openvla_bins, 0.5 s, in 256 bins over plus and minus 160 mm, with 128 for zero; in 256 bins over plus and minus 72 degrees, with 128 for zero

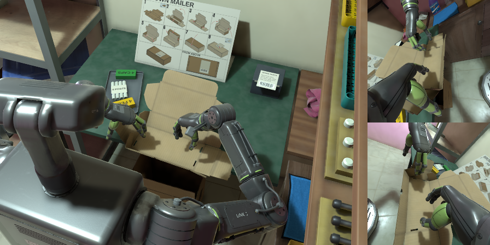R 5 62 1229, -13 71 69, -65 -59 48, 47, tips 15 16 125, 23 79 125, 6 79 126, -10 40 66, -21 39 59. L -197 43 1242, -3 67 74, -98 12 -15, 96, tips 15 12 123, 24 -106 124, 6 -106 125, -10 -40 66, -21 -39 60. Base. Camera 1889, 2 -66 -75

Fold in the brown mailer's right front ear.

160 156 107 117 146 171 132 128 128 128 128 128 128 128 128 128 128 128 128 128 128 128 200 131 169 127 152 155 255 128 128 128 128 128 128 128 128 128 128 128 128 128 128 128 128 128 128
